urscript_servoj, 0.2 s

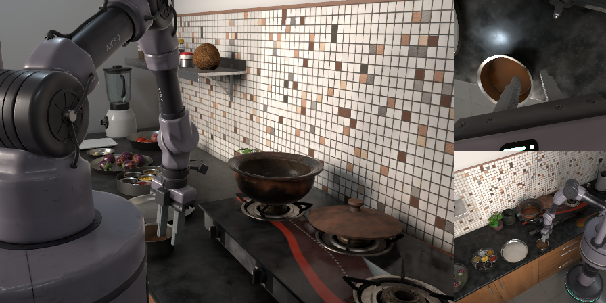R joints -43 57 105 24 21 -14, 336 337 62, -7 14 -99, 40 -90 -15, 40. Torso joints 290. Camera -11 -653 559, 44 86 -26, 89 -46 0
servoj([-0.7475, 0.9918, 1.8288, 0.4116, 0.3624, -0.2428])
rq_move(162)
set_torso([0.290])

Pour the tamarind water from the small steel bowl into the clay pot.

servoj([-0.7541, 1.0329, 1.8139, 0.4743, 0.3282, -0.2838])
